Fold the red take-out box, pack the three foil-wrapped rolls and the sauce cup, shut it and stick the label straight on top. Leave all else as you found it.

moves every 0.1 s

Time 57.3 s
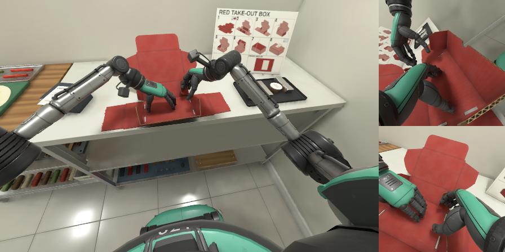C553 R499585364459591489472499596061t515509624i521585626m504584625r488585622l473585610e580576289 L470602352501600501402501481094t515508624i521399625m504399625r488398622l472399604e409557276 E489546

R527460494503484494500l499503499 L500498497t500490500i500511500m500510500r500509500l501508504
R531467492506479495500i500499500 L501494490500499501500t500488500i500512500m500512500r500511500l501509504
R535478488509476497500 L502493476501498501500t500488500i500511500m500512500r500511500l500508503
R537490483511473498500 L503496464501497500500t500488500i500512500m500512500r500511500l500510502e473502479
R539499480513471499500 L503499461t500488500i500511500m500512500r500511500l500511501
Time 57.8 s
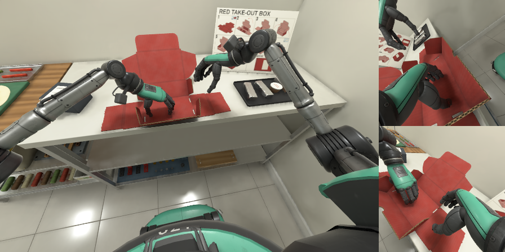C553 R516574358470595489436489576060t515509624i521584626m504584625r488585622l473584611e592568288 L470600341500600502402500478059t515491625i521418626m504415625r488414622l473413609e402557271 E489546

R539504480514471501500 L504500465500499500500t501487500i500505500m500503500r500507500l500506500
R539507481514471502500 L504501471t500501500m500501500r500501500l500501500
R539511481514473505500 L505500476t500499500i500501500m500503500r500504500l500502500
R538516481513476510500 L504501477t500490498i500508499m500506499
R537521482512479516500 L504501477t502471493i500516497m500509498l500503500
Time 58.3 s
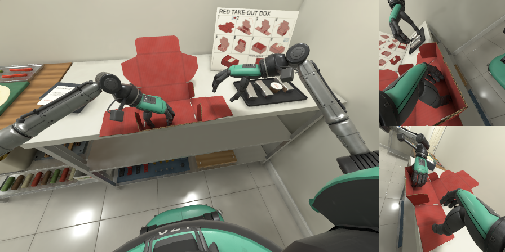C553 R535578348464593498413466535060t515509624i521584626m504584625r488585622l473584611e605570273 L472600328500600503403500478041t515480624i520425625m504423625r488422622l473419609e394558263 E489546

R536526483512482522500 L504500477t503463488i500521495m500511497
R535530484511484525500 L504500479t499510502i501494501m500499501
R534532485510486526500 L504500482i501485503
R530530486508487524500 L500500490499500500500i501480504
R523524489506489519500 L493499508i501488501
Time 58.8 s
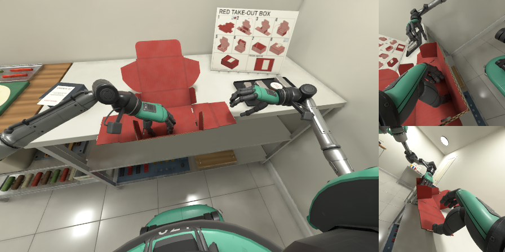C553 R551591341428570501430428504060t515509624i521584626m504584625r488585622l473584611e600582261 L473600320500600502403500478046t515482625i521420626m504423625r488422622l473420609e391559258 E489546

R514517493504492512500 L485498524i500496500
R506509497502496506500 L481498534499500500500i500503500
L482499533i499505500e508495513
L486503525i500505500
L492507514500500500500
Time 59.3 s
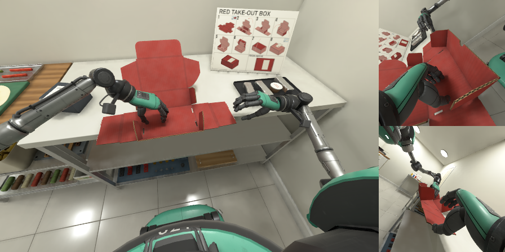C553 R553594340423564499436423498060t515509624i521584626m504584625r488585622l473584611e598583262 L466601333500600500403500478046t514484625i521422626m504423625r488422622l473420609e394557263 E489546

L496509506
L499508502
hold
hold
Lt499499500
Lt499499499i500500499
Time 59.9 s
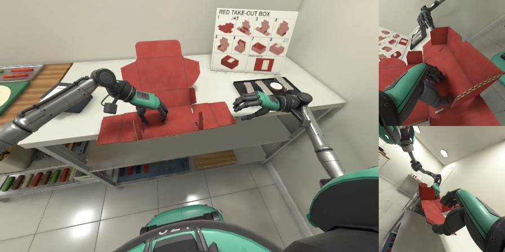C553 R553594340423564499436423498060t515509624i521584626m504584625r488585622l473584611e598583263 L465602335499600500403499478047t516485624i521423625m504423625r488422622l473420609e395558264 E489546

hold
Lt499498499i499500499
R498507501 Lt498498500m500499500
R494515502500501499500
R491521503 Lt498497500
R489522503500502500500
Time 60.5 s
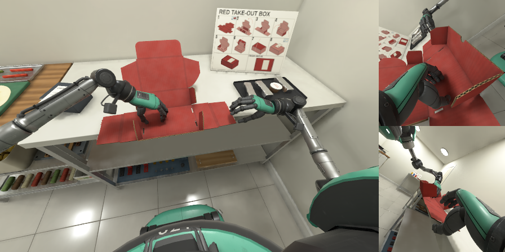C553 R551600340424564500436424499060t515509624i521584626m504584625r488585622l473584611e596585263 L465602335499600500403499477047t516484624i520423625m504423625r488422622l473420609e395558264 E489546

R485517503 Lt498497501i501500501
R481510502
R481503502 L500506499500500499500
R483500501 Lt497497500
R490490501500499499500
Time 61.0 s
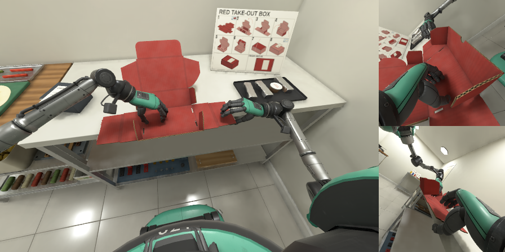C553 R542603341423564500436423500060t515509624i521584626m504584625r488585622l473584611e592588263 L465602335499600500403499477046t515484625i521423626m504422625r488422622l473420609e395558264 E489546

R496479501499498499500
R497468502500497498500
R494462502500496498500
R488457501500495498500 Li499500499
R482456501500494498500e503489515
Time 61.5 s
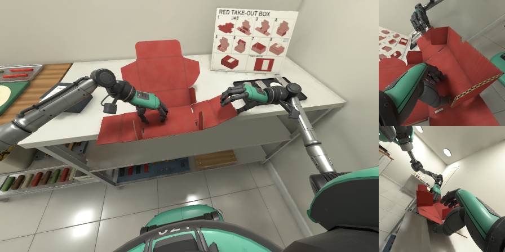C553 R538586341426567495433426495061t515508624i521584626m504584625r488585622l473584611e594585266 L465602335499600500403499477046t515484625i521423625m504422625r488422622l473420609e395558264 E489546

R475458502500494497500
R471461504500494497500
R467466504500495498500t499502500
R465471503500495498500
R463476502500497498500t499503500
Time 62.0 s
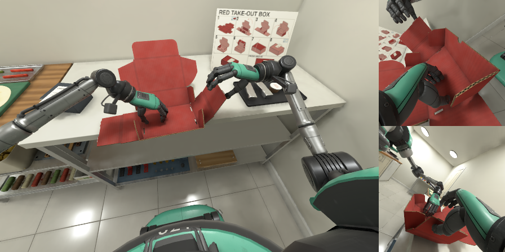C553 R523568342430571488430429488061t515508624i521584626m504584625r488585622l473584611e591580277 L465602335499600500403499477046t514484625i520423625m504422625r488422622l473420609e395558264 E489546

R463481501501499498500t500502500i500499500m500498500r500498500l499505499 Lt499497499
R463487499501500498500t500504500m500499500r500494500l499500499
R462492497501500498500t500508500i500497500m500498500l499497499
R459498495500500498500t500509500i500496500m500498500l500495499 Lt500497500i501500501
R455503492500500498500t500508500m500497500r500497500l500496498
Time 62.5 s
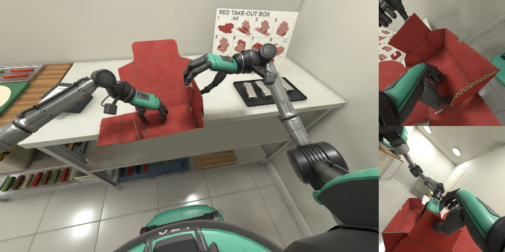C553 R503564340434574488427433487052t516514624i521581626m504582625r488579622l473580610e583580284 L465602335499600501403499477047t514484624i521423625m504422625r488422622l473420609e395558264 E489546

R455509491501500497500t500507500i500496500m500496500r500497500l500497499 Lt500496500
R458515492501501496500t500506499i500496499m500496499r500496500l500497500e488504503
R466521494501501496500t500507499i500495499m500496499r500496500l500497500 Lt500496500
R473526495501500496500t500509499i500495500m500496500r500496500l500496500
R481529497501500496500t500509499i500495500m500496500r500496500
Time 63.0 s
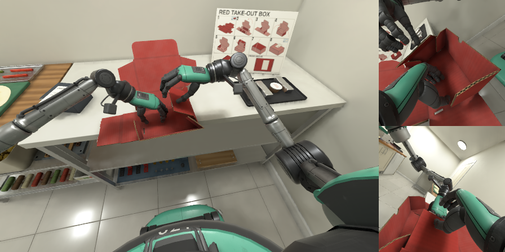C553 R486573336439579490422438486037t516523624i521574625m504576625r488573622l473575609e577582285 L465602335500600501403500477047t514484624i521423626m504422625r488422622l473420609e395558264 E489546

R487531499501500495500t500509499i500495500m500496500r500496500l500496500 Li500499500
R494530500501501495500t500508498i500494499m500495499r500496500l500496500 Lt500496501
R500527501501500496500t500508499i500494499m500494500r500496500l500495500
R502519501500500497500t500507499i500494499m500494500r500496500
R502508501t500506499i500494499m500495500r500498500 Lt501496500
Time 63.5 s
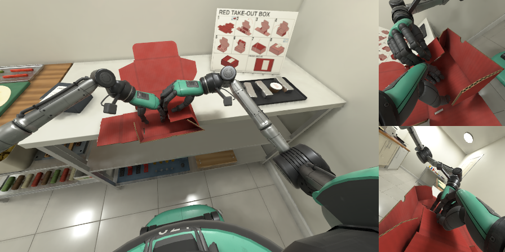C553 R484585336445583491418444485015t516537621i521565624m504568625r488567622l473569609e576584283 L465602335499600501403499477046t514484625i521422626m504422625r488422622l473420609e395558264 E489546

R505493501500502500500t500506499i500494499m500495499
R511481502500503500500t500506499i500494499m500495499
R521473502500505500500t499487504i500504502m500500501
R531470502500506499500t499480505i500507502m500504501r500502500l500501500 Lt501497500
R540472500500509499500t499470504i500513502m500510501r500507500l500507500
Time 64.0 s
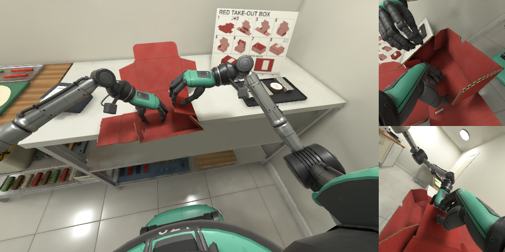C553 R494574337445583495417445492022t515529624i521566625m504567625r488568622l473570609e582582282 L465602335499600501403499477046t515483625i521422626m504422625r488422622l473420609e395558264 E489546

R547477497500511498500t500469501i500514501m500514501r500512500l500512500
R550485493499513496500t500474499i500518500m500516500r500516500l500516500 Lt501497499
R549491490498514495500t500486499i500522499m500517500r500517500l500516499
R540494485496517494500t500491500i500520499m500519500r500518500l500516497
R530496481494520493500t500490500i500517500m500519500r500518500l500514495
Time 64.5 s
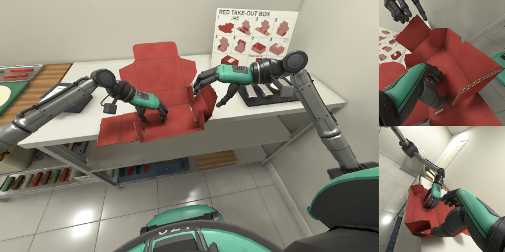C553 R517568332452587506414452516080t515499624i521595625m504593626r488593622l472594607e601577269 L465602335500600501403500477047t515484624i521422625m504422625r488422622l473420609e395558264 E489546

R513498479492523491500t500488499i500513499m500517500r500517500l500510496 Li500501500
R497501480490524491500l500508496
R481505484490526493500l499506497
R471510488490527495500 Lt501496500
R465514492491528496500
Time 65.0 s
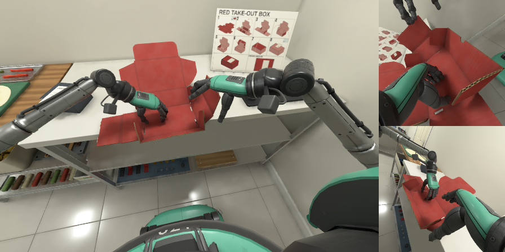C553 R512571323468594509426469559096t515488623i521604625m504606626r488607622l472604602e611569263 L465602335500600501403500477047t515484624i521422625m504422625r488422622l473420609e395558264 E489546

R462516494491528496500 Lt501496501
R463520495492529498500e456531528
R467525496493529499500e451535518
R475532497494529500500e457532505
R482537498495527501500
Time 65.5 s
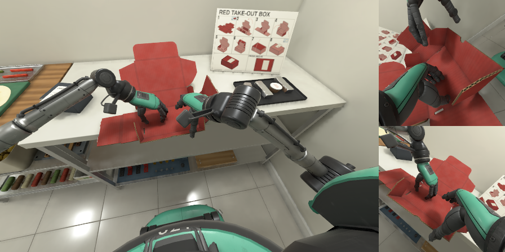C553 R497584320476596511463481591096t515488623i521604625m504606626r488607622l472605602e591583273 L465602335499600501403499477046t515483625i521423626m504422625r488422622l473420609e395558264 E489546

R488535498497523502500 Lt501497500i500499500
R492527498498517502500
R496516499499510501500
hold
hold
